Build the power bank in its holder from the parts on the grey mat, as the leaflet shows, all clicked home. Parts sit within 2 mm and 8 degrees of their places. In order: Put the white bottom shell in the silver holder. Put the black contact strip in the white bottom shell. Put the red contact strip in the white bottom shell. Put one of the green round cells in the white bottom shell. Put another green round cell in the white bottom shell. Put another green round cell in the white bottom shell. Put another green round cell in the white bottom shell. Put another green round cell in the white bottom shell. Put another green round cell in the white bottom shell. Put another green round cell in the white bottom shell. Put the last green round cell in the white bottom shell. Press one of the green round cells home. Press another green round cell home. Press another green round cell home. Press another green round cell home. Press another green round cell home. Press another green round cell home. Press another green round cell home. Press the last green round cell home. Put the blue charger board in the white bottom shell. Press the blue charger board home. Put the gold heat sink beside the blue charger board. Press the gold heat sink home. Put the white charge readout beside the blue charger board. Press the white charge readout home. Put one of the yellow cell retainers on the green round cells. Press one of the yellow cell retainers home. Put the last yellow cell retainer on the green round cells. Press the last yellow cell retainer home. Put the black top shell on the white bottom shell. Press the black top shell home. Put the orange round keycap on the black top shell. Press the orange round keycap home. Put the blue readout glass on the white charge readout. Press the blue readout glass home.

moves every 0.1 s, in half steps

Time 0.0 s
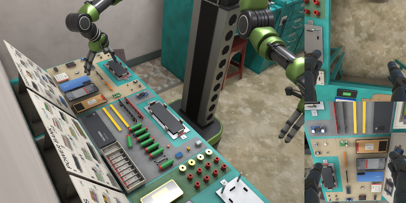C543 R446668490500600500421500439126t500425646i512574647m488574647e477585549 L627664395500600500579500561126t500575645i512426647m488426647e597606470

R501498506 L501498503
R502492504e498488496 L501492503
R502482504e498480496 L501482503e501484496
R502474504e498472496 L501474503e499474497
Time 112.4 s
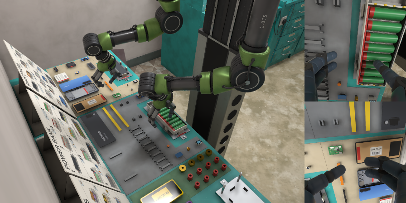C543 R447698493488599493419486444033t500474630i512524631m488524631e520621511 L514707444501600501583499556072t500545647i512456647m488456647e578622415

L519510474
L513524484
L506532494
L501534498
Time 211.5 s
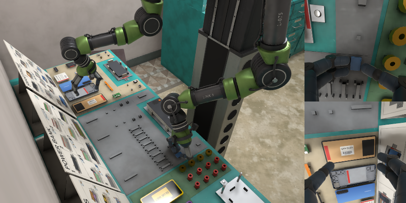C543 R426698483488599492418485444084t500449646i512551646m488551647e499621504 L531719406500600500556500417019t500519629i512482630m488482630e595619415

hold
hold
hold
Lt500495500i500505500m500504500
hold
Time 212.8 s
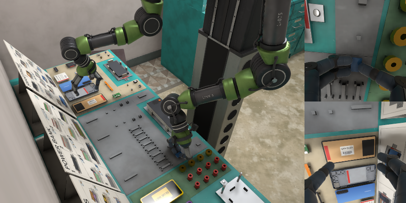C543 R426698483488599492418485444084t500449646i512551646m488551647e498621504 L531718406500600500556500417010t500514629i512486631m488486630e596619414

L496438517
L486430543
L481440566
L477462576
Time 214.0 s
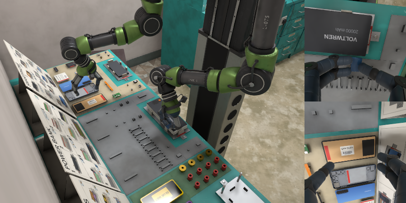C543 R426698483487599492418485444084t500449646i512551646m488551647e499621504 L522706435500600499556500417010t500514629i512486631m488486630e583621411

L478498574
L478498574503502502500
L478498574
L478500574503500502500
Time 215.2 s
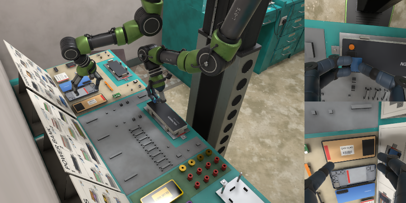C543 R426698484488599492418485444084t500449646i512551646m488551647e499621504 L508706474499600500556501417010t500514629i512486631m488486630e556619433

hold
hold
hold
hold
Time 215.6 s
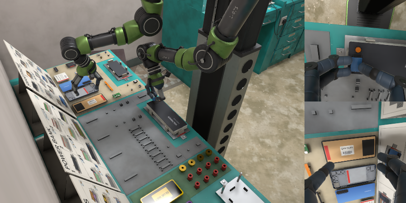C543 R426698483488599492418485444084t500449646i512551646m488551647e499621504 L507706477500600500556500417010t500514629i512486631m488486630e554618435

hold
L501508498
L502518497498498499500
L502526497
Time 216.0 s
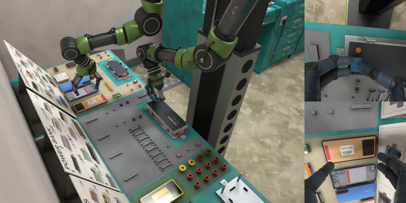C543 R426698484488599492418485444084t500449646i512551646m488551647e499621504 L507707477500600500556500417010t500514629i512486631m488486630e554618435

L504526498
hold
hold
hold
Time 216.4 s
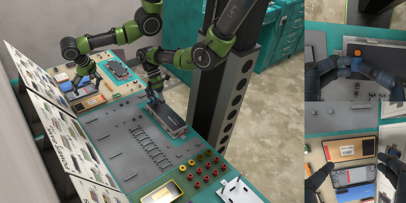C543 R426698484488599492418485444084t500449646i512551646m488551647e499621504 L507711477500600499556499417010t500514630i512486631m488486630e552617437

hold
Li500502499m500501500
Lt500499500i500501500
Lt500501500i500499500m500499500
Lt500503500i500498500m500498500
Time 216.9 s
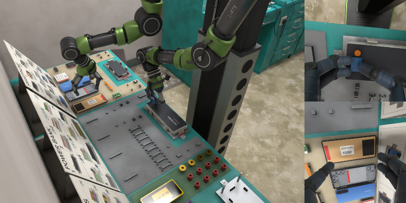C543 R426698484488599492418485444084t500449646i512551646m488551647e499621504 L507711477500600500556499417010t500514630i512486631m488486631e552617437

Lt500504500i500496500m500496500
Lt500505500i500496500
Lt500503500
hold
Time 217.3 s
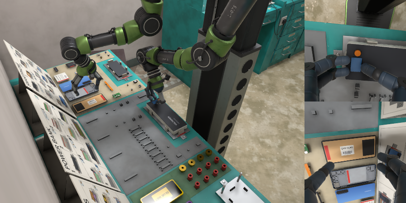C543 R426698484488599492418485444084t500449646i512551646m488551647e499621504 L507711477500600500556499417019t500519630i512482631m488482631e552617437

hold
L499492504502500501500i500500499
L496484509503500502500
L492480516507500504500
L490482519508500505500
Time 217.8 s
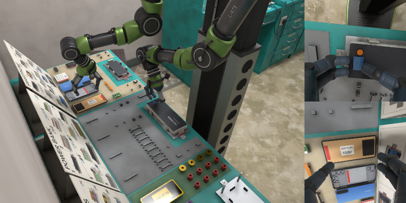C543 R426698484488599492418485444084t500449646i512551646m488551647e499621504 L506709478499600501556501417019t500519630i512482630m488482631e553618436

L492488516
hold
hold
hold
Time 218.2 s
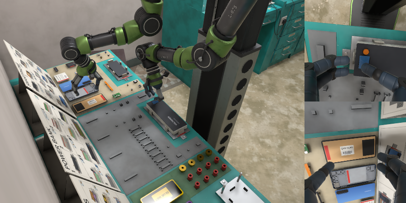C543 R426698484488599492418485444084t500449646i512551646m488551647e499621504 L505708480498600504556505417019t500519630i512482630m488482631e553618436

hold
L501510498
L502520497
L502526497
L501526498
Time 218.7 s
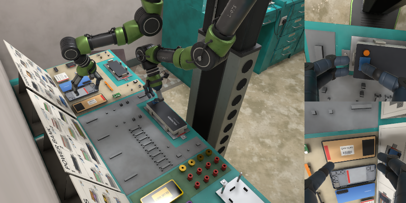C543 R426698484488599492418485444084t500449646i512551646m488551647e499621504 L505710480498600504556504417019t500519630i512482630m488482631e552617437

L501524498
L500528500
L500526500
Lt500502504
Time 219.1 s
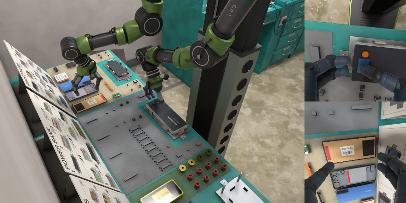C543 R426698483487599492418485444084t500449646i512551646m488551647e498621504 L505712479498600503556504418017t500517625i512482630m488482631e551617438

Lt500503506
Lt500504508
Lt500505509
Lt500506509
L498518503t500507509
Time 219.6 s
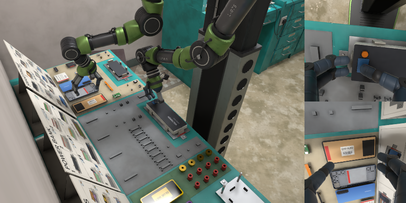C543 R426698483487599492418485444084t500449646i512551646m488551647e498621504 L506712479498600503556503418017t500516626i512482630m488482631e551617438

L498508503t500507510
L499496502t500508510
L505480492
L517464478t500507507
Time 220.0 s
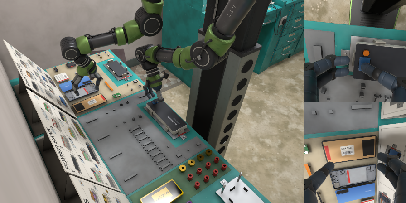C543 R426698484487599492418485444084t500449646i512551646m488551647e499621504 L505710480498600503556504417020t500519632i512482630m488482631e552617437

L536450449506502506500
L552438429513504513500t500499498
L564438413515504517500t500496494
L565440411514504519500t500495494
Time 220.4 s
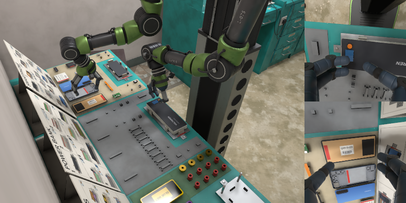C543 R425698484488599491418485444084t500449646i512551646m488551647e499621504 L510703473494600507555509417023t500523635i512482630m488482631e565621423

L553450427510504514500
L538462446508504510500
L523478469
hold
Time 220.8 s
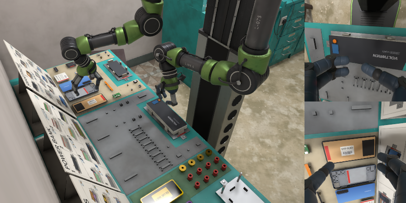C543 R426698483488599492418485444084t500449646i512551646m488551647e499621504 L518695461487598514552519417020t500519630i512482630m488482631e578621411

L506496494499500502500
L503498499
hold
hold
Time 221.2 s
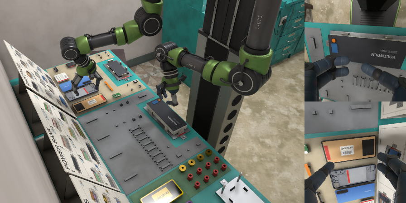C543 R426698484488599492418485444084t500449646i512551646m488551647e499621504 L518694460486598513552519417020t500519630i512482630m488482631e579621410

hold
hold
hold
hold
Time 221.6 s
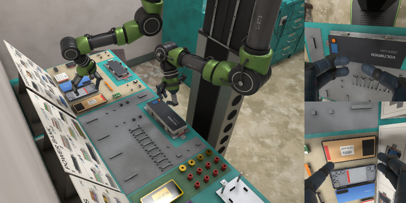C543 R426698483488599492418485444084t500449646i512551646m488551647e499621504 L518694460486598513552519417020t500519630i512482630m488482631e579621410

hold
hold
hold
hold
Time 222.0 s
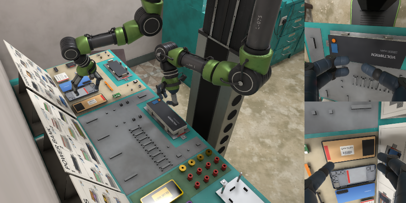C543 R426698484488599492418485444084t500449646i512551646m488551647e498621504 L518694460486598513552519417020t500519630i512482630m488482631e579621410

done
